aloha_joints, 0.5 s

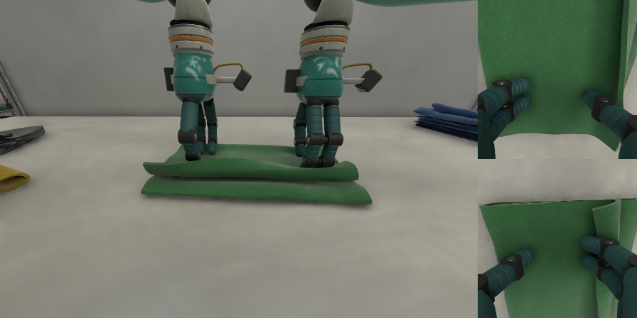R joints 99 56 -68 110 89 -91 -102, 455 -115 826, -6 -1 -100, -100 4 6, 50, tips 0 -34 145, 12 33 146, -12 33 146. L joints 111 50 -81 105 -85 83 -104, 459 66 828, -6 0 -100, -100 4 6, 55, tips 0 36 145, 12 -36 146, -12 -36 146. Torso joints 388. Base. Head 0 25. Camera 188 0 945, 91 0 -42, 0 -100 0
[1.931, 0.879, -1.417, 1.833, -1.489, 1.444, -1.815, 0.43, 0.000, 0.036, 0.145, 0.012, -0.036, 0.146, -0.012, -0.036, 0.146, 1.724, 0.980, -1.189, 1.920, 1.557, -1.591, -1.788, 0.40, 0.000, -0.034, 0.145, 0.012, 0.033, 0.146, -0.012, 0.033, 0.146, 0.388, 0.000, 0.000, 0.000, 0.001, 0.435]

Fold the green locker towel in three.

[1.928, 0.885, -1.416, 1.853, -1.490, 1.443, -1.803, 0.59, 0.000, 0.044, 0.145, 0.012, -0.049, 0.147, -0.012, -0.048, 0.147, 1.721, 0.982, -1.189, 1.939, 1.559, -1.593, -1.771, 0.63, 0.000, -0.049, 0.145, 0.012, 0.048, 0.146, -0.012, 0.048, 0.146, 0.387, 0.000, 0.000, 0.000, 0.001, 0.434]
